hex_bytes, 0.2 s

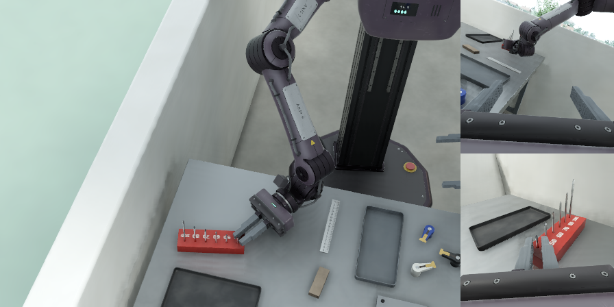R 35 1397 887, -77 21 -60, -61 0 79, 13. L 535 1326 1062, -99 11 3, 0 -25 97, 110. Camera 1437, 1 77 63, 100 -1 0

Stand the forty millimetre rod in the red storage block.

7FC801802800800800E27800800800800800800000
